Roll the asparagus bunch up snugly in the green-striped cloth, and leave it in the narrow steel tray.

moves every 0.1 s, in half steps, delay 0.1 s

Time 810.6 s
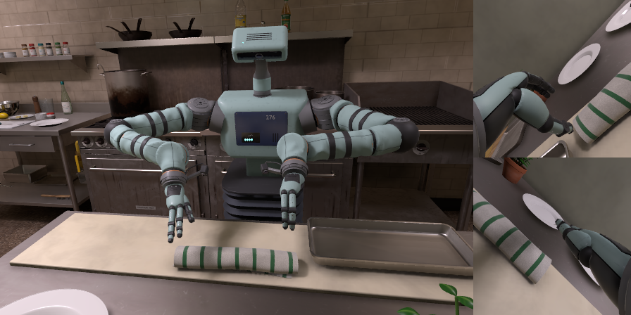C519 R461599412513597478500478402024t547587562i523620581m504628588e401555495 L522589401493591459516542589060t513497605i518424605m503424606e603555448

R413486554498488511500m500499500 L406514529493500503500e406530490
R417486553496488511500 L427510522
R424486549496488511500m500504495 L454506515496502501500
R444490537498492509500 L479502508
R466492523499496504500
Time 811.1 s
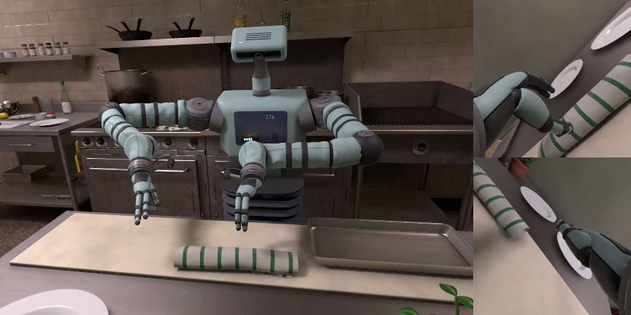C519 R437595425506597475514474404022t547587562i523620581m504624591e390545519 L499593406492588454515547587060t513497605i518424605m503424606e581562445

R484494511500498502500
L504498501
hold
R502498502m500499500
Rm500503496 L502498502502500500500t500503500i500497500m500497500
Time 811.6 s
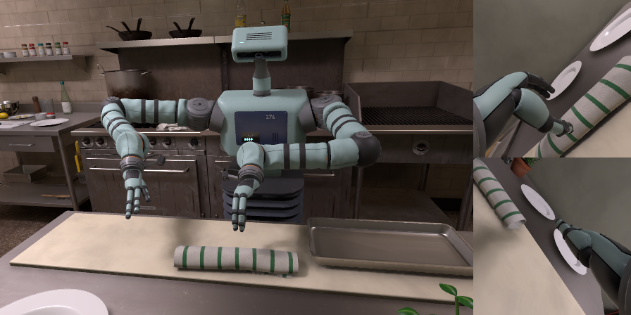C519 R432595428504597474517474405024t547587562i523620581m504626589e389542524 L498593406492588454516547587060t513497605i518424605m503424606e581562445

Rm500503496 L497504493518498497500t500509500i500491500m500491500
L488510482534498495500t500509500
L486510478540498494500
L486512480539498492500
L488514482539498492500
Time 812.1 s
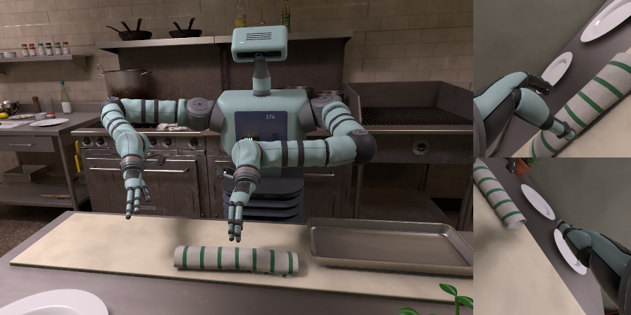C519 R432595428504597474516474405023t547587562i523620581m504626589e389542524 L496596404495595470516531594076t513505605i518416605m503416606e577560444

L491516485538498495500
L494528489524500497500
L497538494508500498500e484514503
L502542502
L504538511
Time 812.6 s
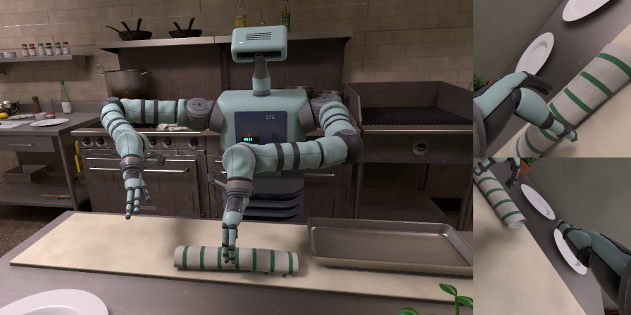C519 R432595428504597474516474405023t547587562i523620581m504626589e389542524 L493604400500600500515500599078t513506605i518415605m503415606e569560445

L507522527
L510504541
L511498545
L511498545
L509496545
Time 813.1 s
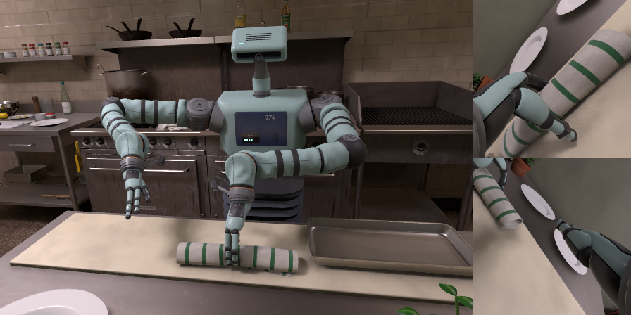C519 R432595428504597474516474405023t547587562i523620581m504626589e389542524 L494610408500600499515501599079t513506605i518415605m503415606e572564445

L509496545
L510498543
L510496539
L507488523
L504482509
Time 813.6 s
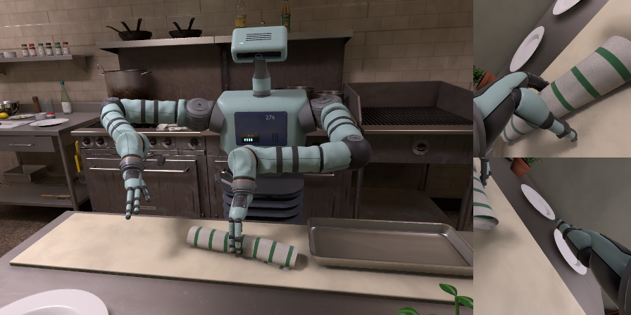C519 R432595428504597474516474405023t547587562i523620581m504626589e389542524 L496610419500600499515501599079t513506605i518415605m503415606e575564445

L503478507
L504478509
L504476511
L504472511
L505460505
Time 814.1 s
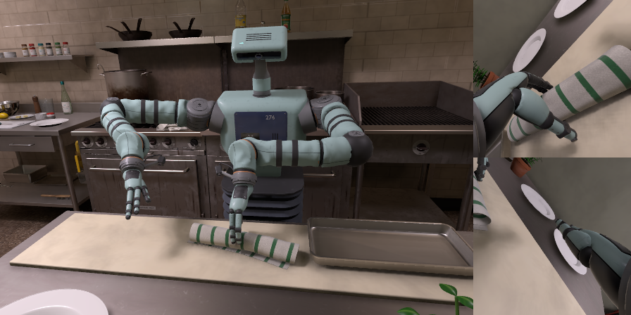C519 R432595428504597474516474405023t547587562i523620581m504626589e389542524 L496605422500600500515500599079t513506605i518415605m503415606e576561444

L512448498t500498500i500503500m500502500
L537450483496500501500t500496500i500505500m500508500
L563460469490500502500t500496500i500505500m500504500
L581472464486502503500t500496500i500505500m500504500
L586480461486502503500t500496500i500505500m500504500
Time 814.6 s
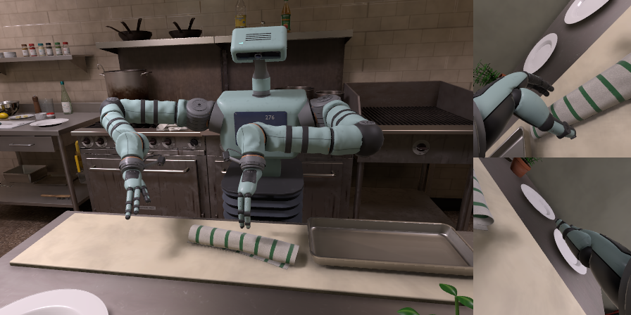C519 R432595428504597474516474405023t547587562i523620581m504626589e389542524 L504594418499600496515504599070t513502605i518420605m503420606e584554444

L586480461486500503500
L584482461486500503500i500499500m500500499
L584482459486500503500t500495500i500504500m500501499
L586482459486500501500t500500499i500501500m500501500
L586482461484502501500t500496500i500503500m500503500
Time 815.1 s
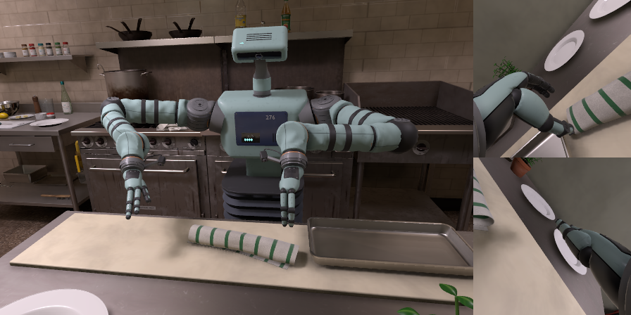C519 R432595428504597474516474405023t547587562i523620581m504626589e389542524 L528589407496598482516518597063t513498605i518424605m503423605e608555449

L586482461484502503500t500501500i500499500m500501501
L584484461486500503500e565490540
L577484465488500502500
L558486474490500502500i500499500
L538492484492500502500
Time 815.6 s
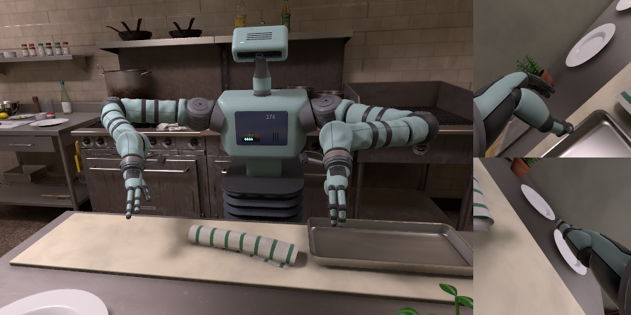C519 R432595428504597474516474405023t547587562i523620581m504626589e389542524 L551585396494595469517531594060t513497605i518425605m503424606e627552461

L517494493
hold
hold
L500498502
R505496503
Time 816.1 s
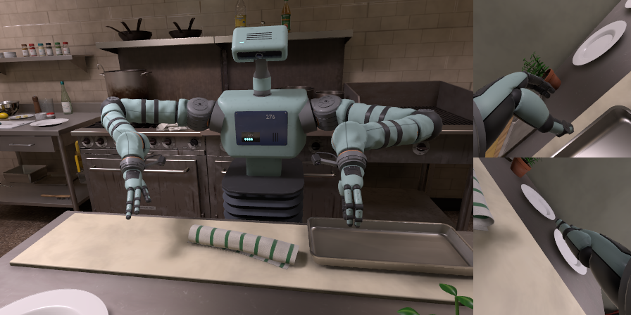C519 R432595428504597475516474405023t547587562i523620581m504626589e389542524 L556584394494594466516534592060t513497605i518425605m503424606e630552464

R523498504500504498500
R547500503499508496500
R572502502498512492500
R588502501498516490500
R595504504498518490500e521540431
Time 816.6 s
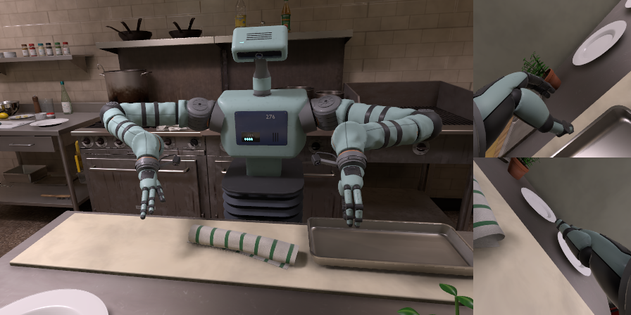C519 R442595428506596474510473404023t547587562i523620581m504626589e390546519 L556584394494594466516534592060t513497605i518425605m503424606e630552464

R596504504498518490500e526540426
R596502504498518488500
R597502506498518490500m500499500
R597504506498520490500m500503496
R596504504498520490500m500503496
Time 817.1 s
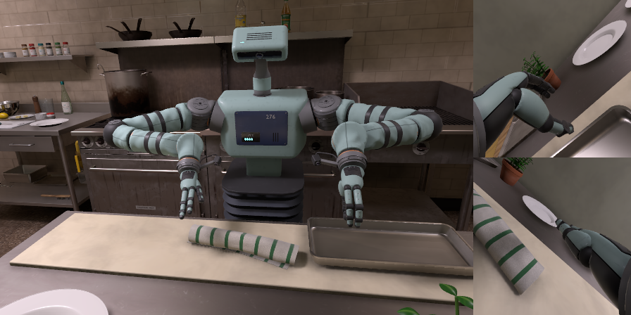C519 R471597430511595471488472405023t547587562i523620581m504625591e399558498 L556584394494594466516534592060t513497605i518425605m503424606e630552464

R595504504498518490500e578540418
R595504504498518490500e585534424
R595504504498518490500e593536433
R595506504498518490500e597536444
R585520506496516491500e590540460
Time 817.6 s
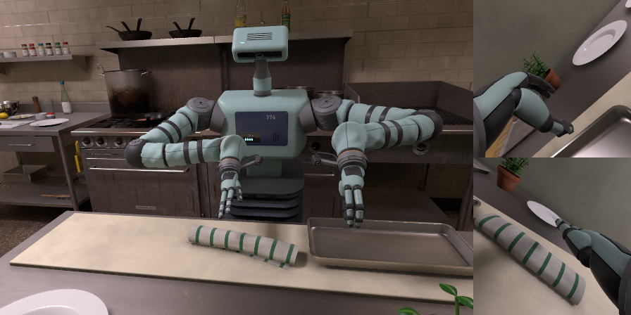C519 R498599431515593468468474409023t547587562i523620581m504626589e422570477 L556584393494594466516534592060t513497605i518425605m503424606e630552464

R568534505497512493500
R537542503499508496500
R509544504e512538510
R497542505e500544520
R499532504e500546522
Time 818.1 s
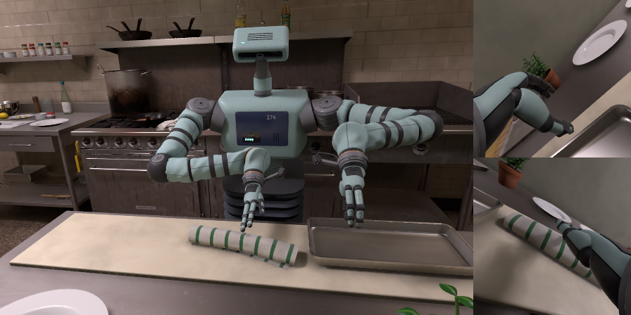C519 R511609431516592465459474412023t547587562i523620581m504626589e439581473 L556584393494594466516534592060t513497605i518425605m503424606e630552464

R505518517e509548523
R512510530m499498502e516554528
R515506536m498497503e520556531
R513502536m497499501e522554530
R509486523m497500499e523544526
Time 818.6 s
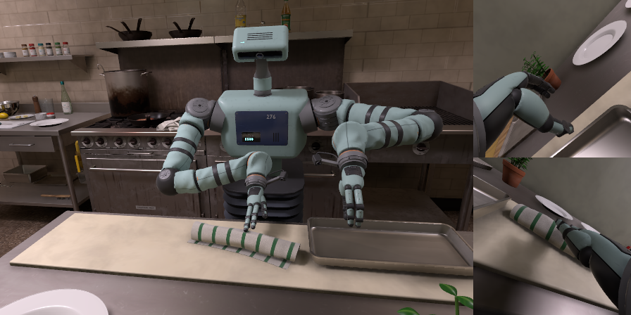C519 R513614438516592464460473413025t547587562i523620581m505629586e442595480 L556584394494594466516534592060t513497605i518425605m503424606e630552464

R502468508m498502497e522532520
R493474493m500501498e510514510
R489492484e491496498
R491512487m501500499e485490495
R498524498m501501499
